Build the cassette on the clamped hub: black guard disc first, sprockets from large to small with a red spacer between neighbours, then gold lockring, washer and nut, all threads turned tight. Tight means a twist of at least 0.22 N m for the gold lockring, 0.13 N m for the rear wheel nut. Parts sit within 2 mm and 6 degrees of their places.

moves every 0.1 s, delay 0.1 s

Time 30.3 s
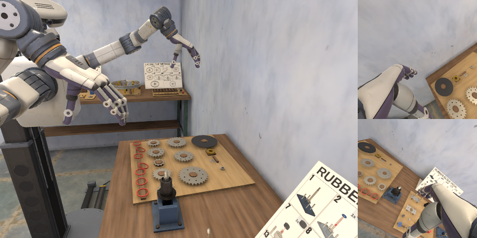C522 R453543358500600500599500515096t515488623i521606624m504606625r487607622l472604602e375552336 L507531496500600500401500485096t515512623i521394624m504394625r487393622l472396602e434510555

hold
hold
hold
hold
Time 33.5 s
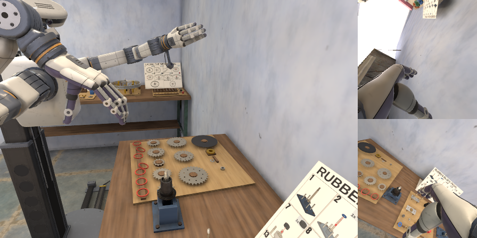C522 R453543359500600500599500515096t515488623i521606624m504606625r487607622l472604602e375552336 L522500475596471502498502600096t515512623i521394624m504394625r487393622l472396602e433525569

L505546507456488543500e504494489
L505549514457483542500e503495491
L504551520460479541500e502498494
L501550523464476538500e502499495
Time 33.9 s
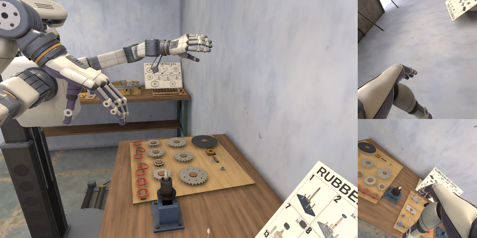C522 R453543359500600500599500515096t515488623i521606624m504606625r487607622l472604602e375552336 L524521479591537518465548580096t515512623i521394624m504394625r487393622l472396602e435523565

L497548524468475535500e502501496
L492545522472475532500e501500497
L488540520476476529500e501501498
L486535517480477527500e501499497
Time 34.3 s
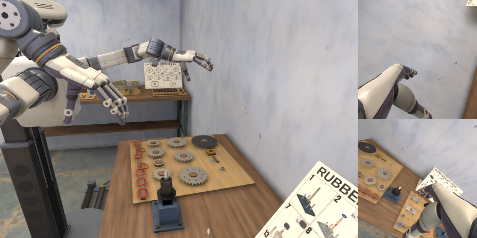C522 R453543359500600500599500515096t515488623i521606624m504606625r487607622l472604602e375552336 L521542488555581518420546539096t515512623i521394624m504394625r487393622l472396602e435524563

L484530514483479524500e501500498
L484526512486481521500e501500498
L484522509488483519500e501501498
L485517508491485516500e501501498
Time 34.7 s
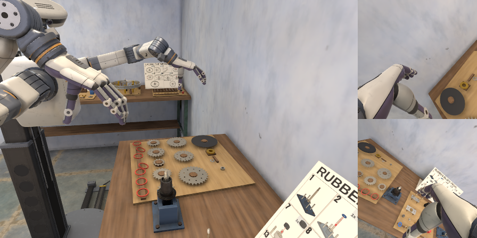C522 R453543359500600500599500515096t515488623i521606624m504606625r487607622l472604602e375552336 L513554494522597508403522506096t515512623i521394624m504394625r487393622l472396602e436524563

L486513505493487514500e500500499
L489510504495490511500
L492507503496493508500
L495505502498496505500
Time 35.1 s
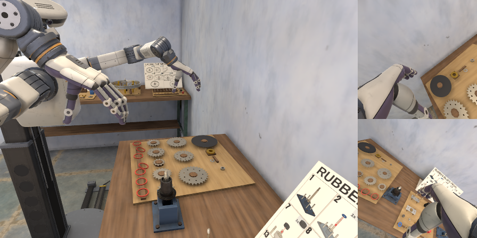C522 R453543359500600500599500515096t515488623i521606624m504606625r487607622l472604602e375552336 L508559496503600502401504488096t515512623i521394624m504394625r487393622l472396602e436524562

L497502501
L499500500500499501500
hold
hold
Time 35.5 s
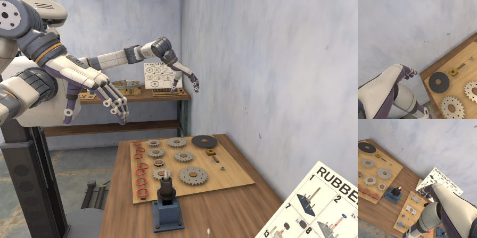C522 R453543359500600500599500515096t515488623i521606624m504606625r487607622l472604602e375552336 L506560496500600500401500485096t515512623i521394624m504394625r487393622l472396602e436525562

hold
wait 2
R500501501501501500500
R501502501502501501500
R502504501503502501500
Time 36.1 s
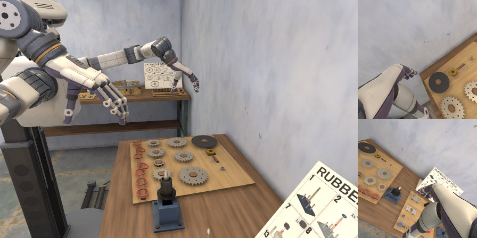C522 R453543359500600501599500514096t515488623i521606624m504606625r487607622l472604602e374552336 L506560496500600500401500485096t515512623i521394624m504394625r487393622l472396602e436525562

R503505502504502501500e504504501
R503506503505503501500e503507501
R504506504506503502500e504506501
R505507505507504503500e505505501
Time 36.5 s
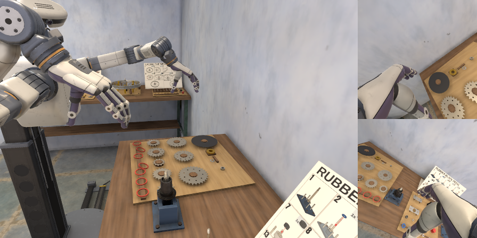C522 R454545360498600507599501511096t515488623i521606624m504606625r487607622l472604602e375554336 L506560496500600500401500485096t515512623i521394624m504394625r487393622l472396602e436525562

R505508505507504503500e505507501
R506509506508505503500e504508501
R507510508509505503500e506509502
R508510510510506504500e507509502 L500500500
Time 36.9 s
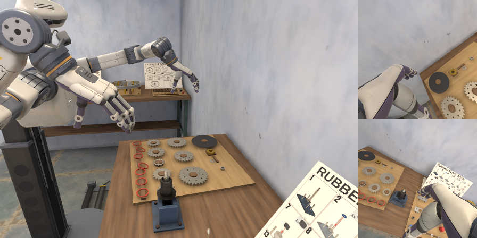C522 R456548363495598517600504505096t515488623i521606624m504606625r487607622l472604602e377556336 L506560496500600500401500485096t515512623i521394624m504394625r487393622l472396602e436525562

R509511511510506504500e507508502
R510511512510506505500e508509502
R510511513511506505500e510509503
R511511515512506506500e512511504
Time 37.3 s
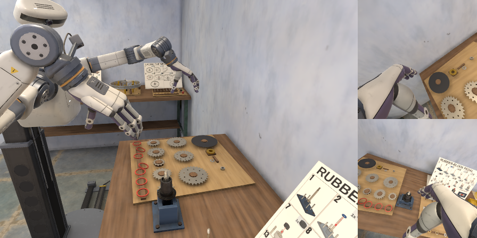C522 R460552368491594532600510498096t515488623i521606624m504606625r487607622l472604602e380559337 L506560496500600500401500485096t515512623i521394624m504394625r487393622l472396602e436525562

R512512517512506507500e513511504
R513511519511506507500e516510505
R514510521511506507500e516509505
R515509524511507508500e517507505
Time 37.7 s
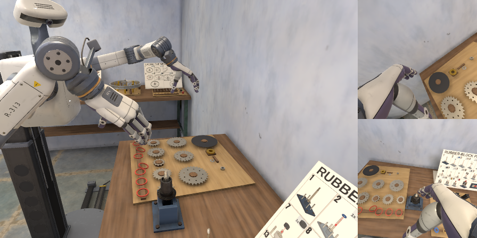C522 R465556375486587547598520492096t515488623i521606624m504606625r487607622l472604602e385563339 L506560496500600500401500485096t515512623i521394624m504394625r487393622l472396602e436525562

R514509525511507509500e517506505
R514508526510506509500e519506506
R514507527510506509500e520505507
R515505528509506509500e521503507
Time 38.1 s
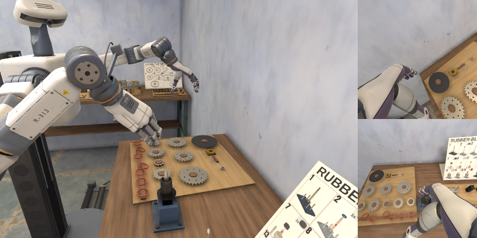C522 R470559386481577561594533487096t515488623i521606624m504606625r487607622l472604602e392566340 L506560496500600500401500485096t515512623i521394624m504394625r487393622l472396602e436525562

R515504529508506510500e522501507
R514504530507506510500e522499507
R513503531506506510500e522497507
R513503531505506510500e523495508
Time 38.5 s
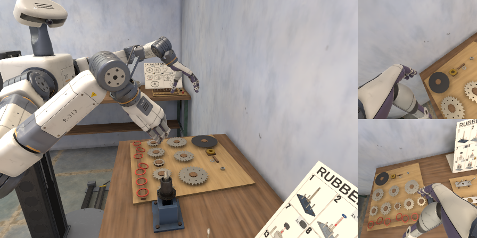C522 R476561398477567571587547484096t515488623i521606624m504606625r487607622l472604602e401566343 L506560496500600500401500485096t515512623i521394624m504394625r487393622l472396602e436525562

R512502530504506510500e522493508
R511501529503507511500e521490507
R510500528501507510500e521488507
R510500526500508510500e520487507
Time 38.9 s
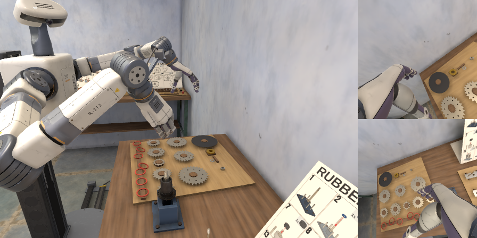C522 R481561410474559576578560480096t515488623i521606624m504606625r487607622l472604602e410563346 L506560496500600500401500485096t515512623i521394624m504394625r487393622l472396602e436524562

R509500524499508509500e519484507
R508501522499508509500e516483506
R508500520498509508500e514482505
R508500518497510508500e515480506
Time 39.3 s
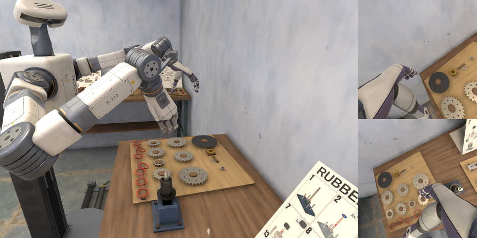C522 R485561419475557578567569471096t515488623i521606624m504606625r487607622l472604602e418557348 L506560496500600500401500485096t515512623i521394624m504394625r487393622l472396602e436525562

R507500515496510507500e512481505
R507500512496510507500e512481506
R507500509496510506500e510480505
R507500507495511506500e507479503
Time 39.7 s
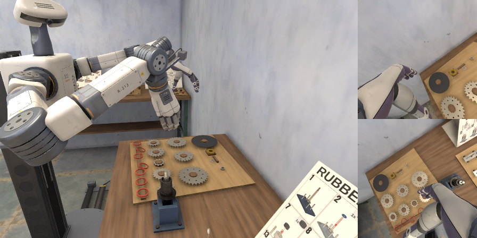C522 R488561425480559579554573459096t515488623i521606624m504606625r487607622l472604602e423550351 L506560496500600500401500485096t515512623i521394624m504394625r487393622l472396602e436524562

R506500504495511505500e506479503
R506500502495511504500e504480503 Le500498500
R506500500495511503500e503482503
R506499498495512503500e503481503
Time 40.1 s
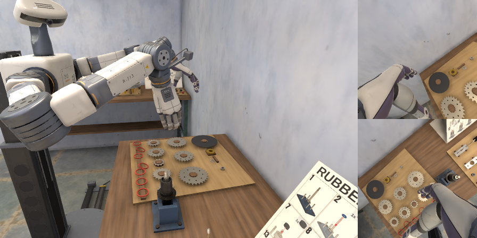C522 R491562426488563577542573447096t515488623i521606624m504606625r487607622l472604602e426542352 L506560496500600500401500485096t515512623i521394624m504394625r487393622l472396602e436524562

R506499497496511503500e501482502
R505499495496510502500e500482502
R505499494496510502500e499485501
R505498494496509501500e499486501
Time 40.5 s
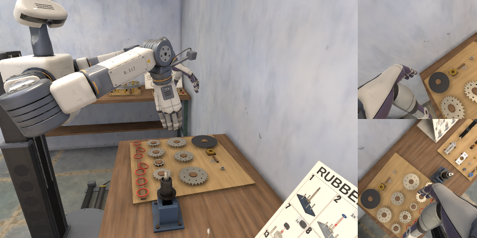C522 R494561425497567574531571437096t515488623i521606624m504606625r487607622l472604602e426535353 L506561496500600500401500485096t515512623i521394624m504394625r487393622l472396602e436525562

R504499494497509501500e499487501
R503499494497508501500e499490501
R503498494498507501500e499491501
R503499494498505501500e498492500
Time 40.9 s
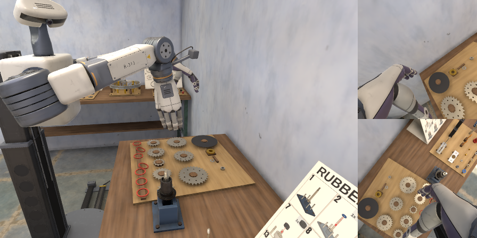C522 R496561422504570571522569431096t515488623i521606624m504606625r487607622l472604602e426529353 L506560496500600500401500485096t515512623i521394624m504394625r487393622l472396602e436524562

R502499495498504500500e498493500
R501499497498504500500e499496500
R501500498
hold
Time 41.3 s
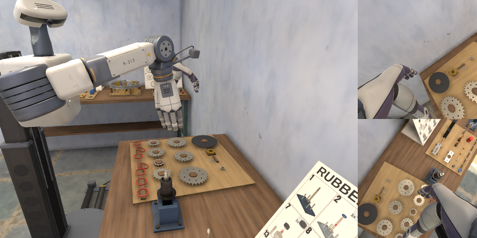C522 R496560420508572569517568428096t515488623i521606624m504606625r487607622l472604602e426527353 L506560496500600500401500485096t515512623i521394624m504394625r487393622l472396602e436524562

hold
hold
R503503505t500503501i500499500m500499500r500497500l500498501 L502503502496493501500t500497501i500501500m500501500r500503500l500502501
R506506510t500513503i500494502m500496500 L505507504493486502500t500487503i500506502m500504500
R511511517t500506502i500497501m500497500 L508512506491482502500t500494502i500503501m500503500
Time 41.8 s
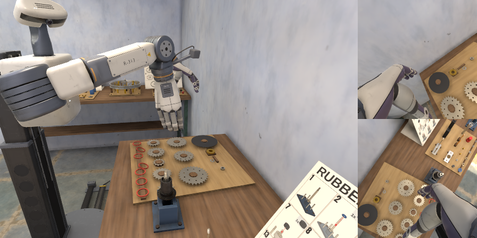C522 R497561421508572569517567428096t515488623i521605624m504606625r487606622l472604602e426527354 L507561496500600499402499482096t515512623i521395624m504394625r487394622l472396602e436525562

R515514521t500499500i500499500 L511516507491482502500t500501500i500501500
R518518526e519496519 L512519508490482503500
R519518528e520497521 L513520509490482503500
R519519529 L513521509491481502500
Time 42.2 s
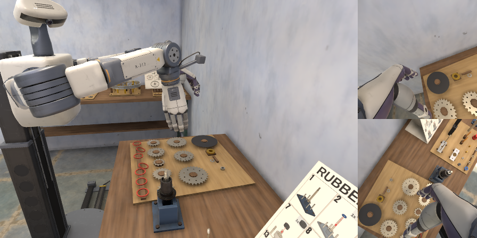C522 R503566428508572569517567428095t515492624i521600626m504603625r488604622l472602603e432526359 L510566498498599485409492459095t515508624i521400626m504397625r488396622l472398603e437529561

R519519529 L513521509491482502500
R519519529 L513521508491482502500e502511497
R520520529 L513521508491482503500
R519519529 L513520509491482503500
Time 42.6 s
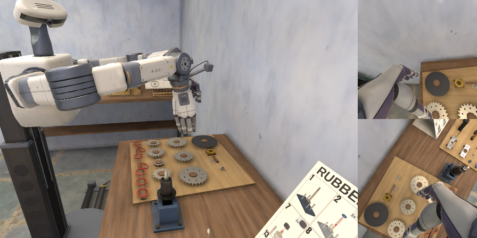C522 R511574440508572569517567428096t515490624i521599626m504603625r488604622l472602603e441527369 L516575501500596472423482439096t515510624i521401626m504397625r488396622l472398603e439535559

R519519529 L512521509491482503500
R519519529 L512521508491482502500
R520519530 L512522508491481502500
R520520529 L512522508490481502500
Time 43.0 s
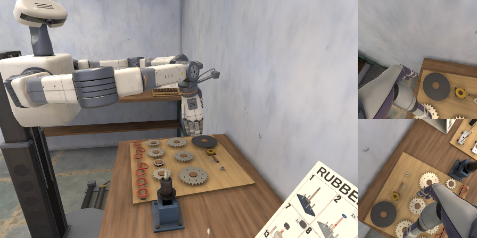C522 R519581451508572569517567428096t515490624i521599626m504603625r488604622l472602603e449530380 L521583504504592461441471425096t515510624i521401626m504397625r488396622l472398603e440540557

R520519529 L512522508490482502500
R519520529 L512521508491482502500
R519520529e511509536 L511521508491482503500
R519520528e510509538 L510522507491482503500
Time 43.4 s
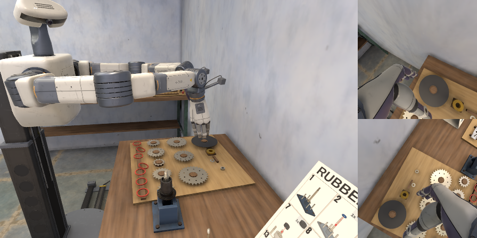C522 R527589463508572569517567428096t515490624i521599626m504603625r488604622l472602603e456534394 L526591507512586451463458417096t515510624i521401626m504397625r488396622l472398603e440546554

R518521528 L510523507491482502500
R518523528 L510523506491481502500
R517525526 L509523507491481502500
R515524522 L506522504491482502500
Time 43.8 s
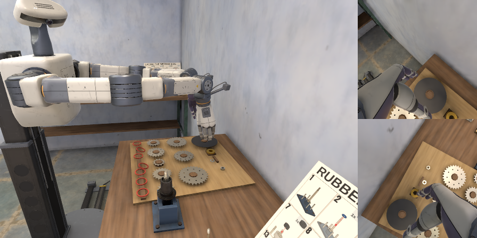C522 R534598474508572569517567428096t515490624i521599626m504603625r488604622l472602603e460539409 L531600509522580445486447417096t515510624i521401626m504397625r488396622l472398603e441551550

R511522517 L504519503491482502500
R508518512 L502514502491482503500e500504496
R505514508 L501510501491483502500
R503508504 L501505501494489501500
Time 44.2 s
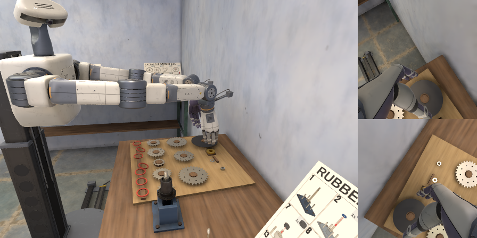C522 R540607481508572569517567428096t515490624i521599626m504603625r488604622l472602603e460546423 L533608510534574442509436424096t515510624i521401626m504397625r488396622l472398603e441555547

hold
L500500500
hold
hold
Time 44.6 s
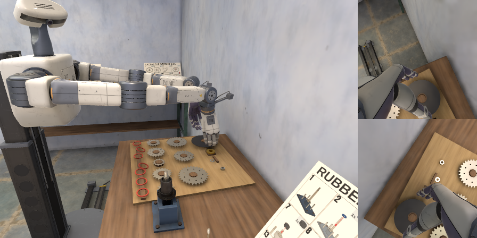C522 R540609482508572569517567428096t515490624i521599626m504603625r488604622l472602603e460547426 L534609511539571442517432428096t515510624i521401626m504397625r488396622l472398603e441555548

Rt502507501
Rt503516503
Rt504532504
Rt504539502
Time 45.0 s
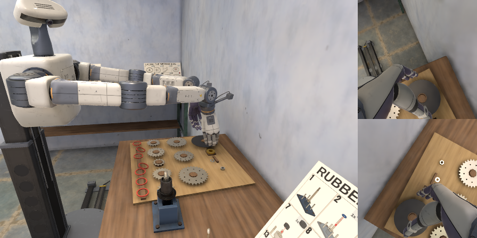C522 R540609482508572569517567428086t517500626i521599626m504603625r488604622l472602603e460547426 L534609511539571442516432428096t515510624i521401626m504397625r488396622l472398603e441555548

Rt503532500
Rt503528495
Rt502520494
hold
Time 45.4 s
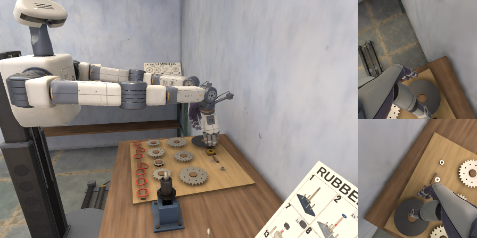C522 R540609482508572569517567428046t521540626i521599626m504603625r488604622l472602603e460547426 L534609511539571442516432428096t515510624i521401626m504397625r488396622l472398603e441555548

Rt501509495
Rt501508495
Rt501507495
hold
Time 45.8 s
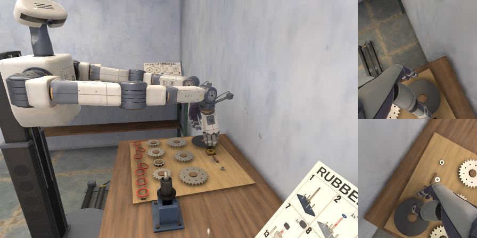C522 R540609482508572569517567428032t523554619i521599626m504603625r488604622l472602603e460547426 L534609511539571442516432428096t515510624i521401626m504397625r488396622l472398603e441555548

hold
Lt502493501
Lt503484503
Lt504468504
Lt503461502
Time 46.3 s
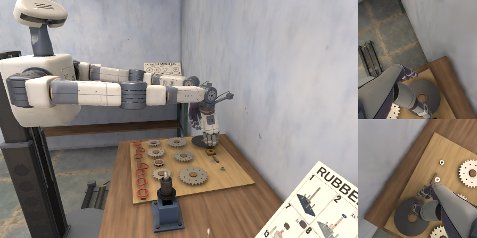C522 R540609482508572569517567428029t523557617i521599626m504603625r488604622l472602603e460547426 L534609511539571442516432428090t517504625i521401626m504397625r488396622l472398603e441555548

Lt503468500
Lt503472495
Lt503480494
hold
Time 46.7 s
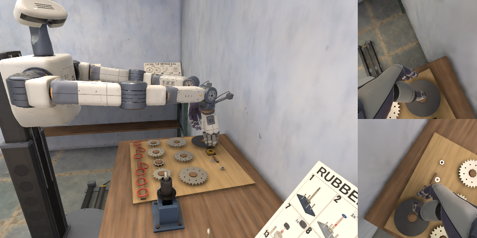C522 R540609482508572569517567428029t523557617i521599626m504603625r488604622l472602603e460547426 L534609511539571442516432428050t521464627i521401626m504397625r488396622l472398603e441555548

Lt501491495
Lt501492495
Lt501493495
hold
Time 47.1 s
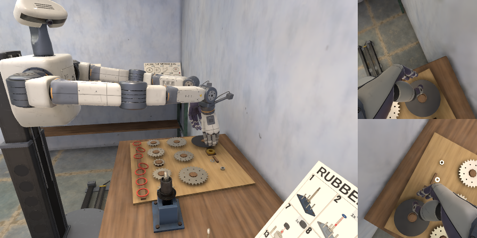C522 R540609482508572569517567428029t523557617i521599626m504603625r488604622l472602603e460547426 L534609511539571442516432428034t523448620i521401626m504397625r488396622l472398603e441555548

hold
R498505507500501500500 L501506493500499501500t500499499
R496510514 L503512487
R496515513 L503515488
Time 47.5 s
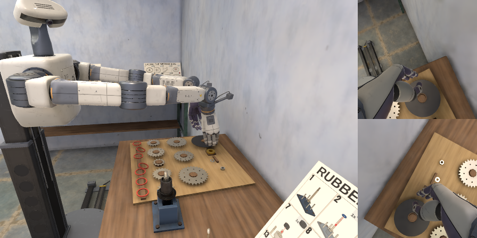C522 R540609483509572569517567428029t523557617i521599626m504603625r488604622l472602603e460548426 L534609510539572442517432428029t524443617i521401626m504397625r488396622l472398603e441556547

R499515506 L502515495
R500512502 L500512500
R499507502 L500507499
R498503504 L501503495
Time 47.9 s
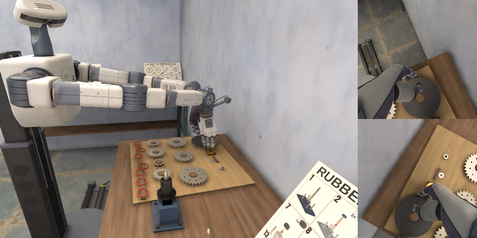C522 R539615486509572569517567428029t523557617i521599626m504603625r488604622l472602603e459551430 L534615507538572442518433428029t524443616i521401626m504397625r488396622l472398603e441558542

R498501507 L502501491
R498500508 L502500490
R499499507501500501500 L502499493
R499499506 L502498494
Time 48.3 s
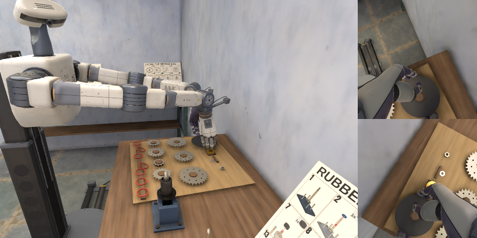C522 R539616488509572569517567428030t523557617i521599626m504605625r487605621l472602603e459551432 L535616505538572442518433428030t524443616i521401626m504395625r487395621l472398603e442558539

R499499505m500497501r500497501 L501497496m500504501
R499496504501500500500m500496501 L501495496r500503501
R499492504m500495501 L501492496
R499486503m499495501 L501486497
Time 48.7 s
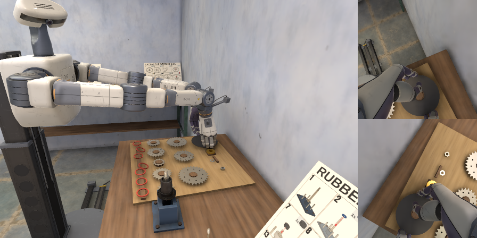C522 R539615489509572569516567428031t523557617i521599626m505607625r487606621l472602603e459551433 L535615504538572443518433428030t524443616i521401626m505393625r487393621l472398603e442557538

R498479503e502485495 L500478497
R498472503 L500472497
R499469502 L500469497
R499479502m500495501 L500479497
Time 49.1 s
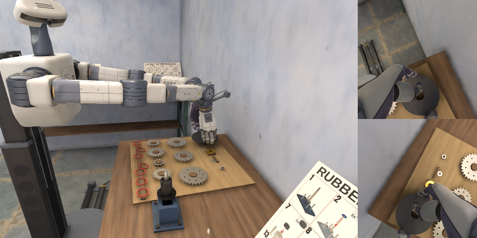C522 R539607489509572569516567428031t523557617i521599626m505607625r487606621l472602603e460546431 L535607504538572443518433428030t524443616i521401626m505393625r487393621l472398603e442554539

R499490503 L501490497
hold
hold
R499499503
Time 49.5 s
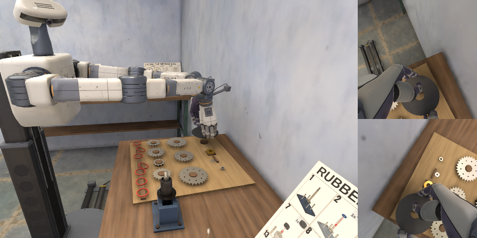C522 R539602489509572569516567428031t523557617i521599626m505607625r487606621l472602603e460543430 L535602504538572443518433428030t524442616i521401626m505393625r487394621l472398603e443551540

hold
R499493502501501500500 L500494496499501500500
R498483502501503501500 L501483496498503500500
R494472497500504501500 L499472492498505500500
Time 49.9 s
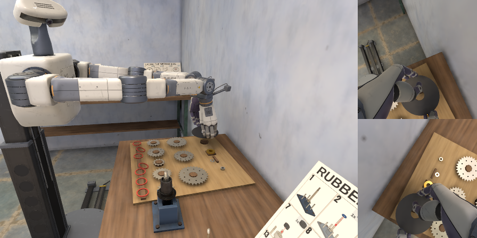C522 R539601489509572569516567427031t523557617i521599626m505607625r487606621l472602603e460543430 L535602504538573443518433428030t524442616i521401626m505393625r487394621l472398603e443551539

R487465489500505501500 L493466484498505500500
R480465479500505501500 L485466473498506500500
R474470469501506501500e498476445 L479471464498506500500e499491509
R471477464501505501500e494478442 L476477458498506500500e501492506
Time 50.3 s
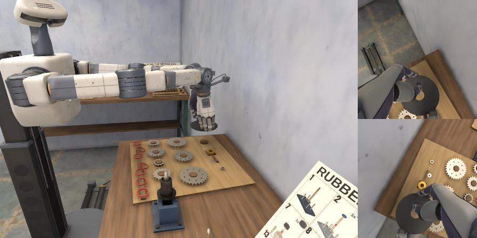C522 R535589484513573567511566426031t523557617i521599626m505607625r487606621l472602603e460535420 L532590500534572439513433427030t524442616i521401626m505393625r487393621l472398603e443546541

R468481461501505501500 L473481456498505501500
R467483461500505502500 L472483455498506501500
R467483460500505502500 L472483455498506501500
R468483461500505502500 L472483455498506501500
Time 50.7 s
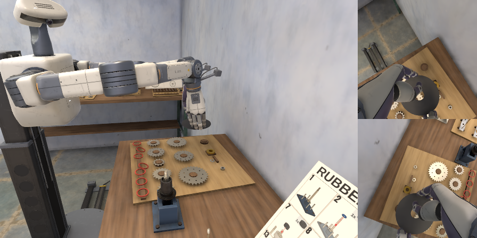C522 R523582469518574565505565424032t523557617i521599626m505608625r487606621l472602603e456528397 L522582484529572436508432427030t524442616i521401626m505393625r487393621l472398603e443544542

R468483461501505501500 L472483455497506501500
R468483461501505501500e477489457 L473483455497506501500e500489488
R467483460500505501500 L472483454498506501500e500479487
R470484464500504501500m500494501 L473484458498504500500e500471488
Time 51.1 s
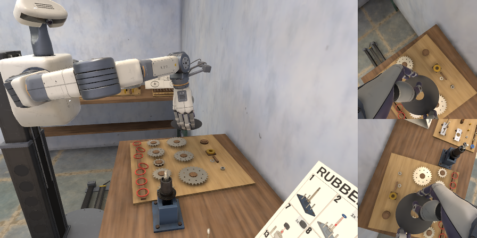C522 R511575452522575563499565424032t523557617i521599626m505608625r487606621l472602603e447524379 L511576468523571433503431428031t524442616i521401626m505393625r487393621l472398603e443541538

R474487469 L475487463e499471489
R482490479501501501500 L482491473m500505501e498477492
R491495491 L491496485499501501500
hold
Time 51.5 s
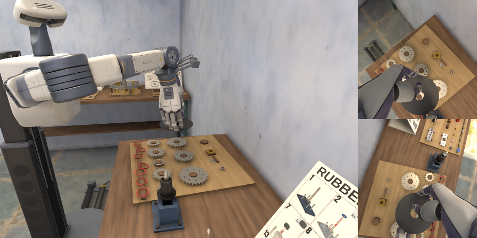C522 R500570439524575561495564423032t523557617i521599626m505608625r487607621l472602603e438522366 L501570455521571432501431428031t524442616i521401626m505393625r487393621l472398603e443531534

L500500498
hold
R499500502502500500500
B500499499
